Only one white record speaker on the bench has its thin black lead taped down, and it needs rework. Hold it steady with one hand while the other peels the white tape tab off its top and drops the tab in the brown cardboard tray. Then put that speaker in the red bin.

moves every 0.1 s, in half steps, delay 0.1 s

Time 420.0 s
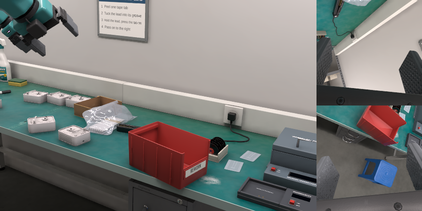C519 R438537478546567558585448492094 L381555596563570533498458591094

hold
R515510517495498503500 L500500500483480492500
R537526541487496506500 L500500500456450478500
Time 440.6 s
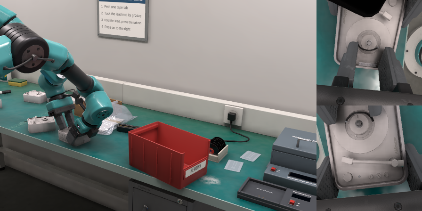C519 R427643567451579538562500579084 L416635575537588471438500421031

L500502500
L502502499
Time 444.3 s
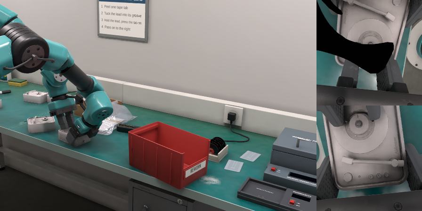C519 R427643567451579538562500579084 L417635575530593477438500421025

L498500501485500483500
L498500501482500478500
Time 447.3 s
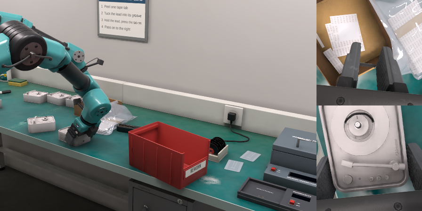C519 R427644567458584533561500579093 L433617642548587516533499406025

R497504502480500475500 L516550553502468499500
R497504502479500473500 L512576535500474500500
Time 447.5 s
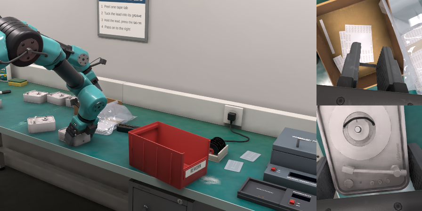C519 R426644567466590526562500579093 L435619650545587523546499411025

R495504503480500475500 L506578517501482502500
R497504502481500477500 L501568506503486501500
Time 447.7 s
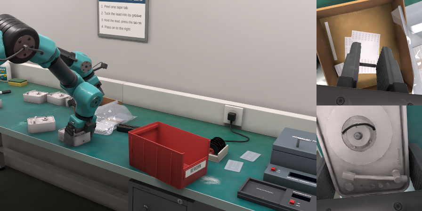C519 R426645568475595519562500579093 L437626654542587527555499416025

R499502503488500484500 L501538502502492499500
L500514500
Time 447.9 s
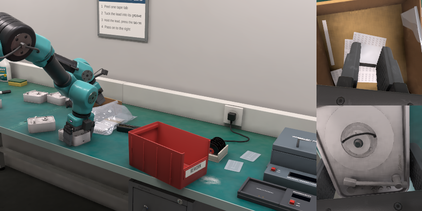C519 R426645568483598512562501579093 L437634655540587530559500419025

hold
R499502498500500500479 L500502500500500500520
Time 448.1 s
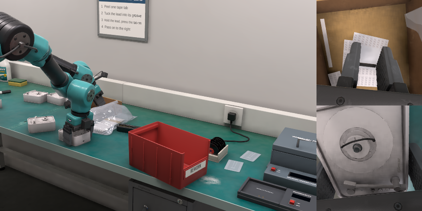C519 R426645568486598510562500579093 L437635655540587530560500420025

hold
hold
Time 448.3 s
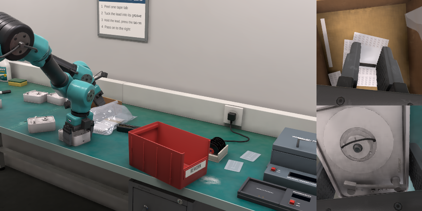C519 R426645568486598510562500579092 L437636655540587530560500420027

hold
hold
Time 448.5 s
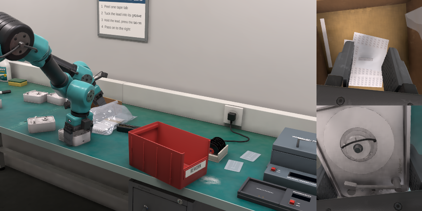C519 R426646568486598510562500579084 L437636655540587530560500420044

hold
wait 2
R502464499 L500468500
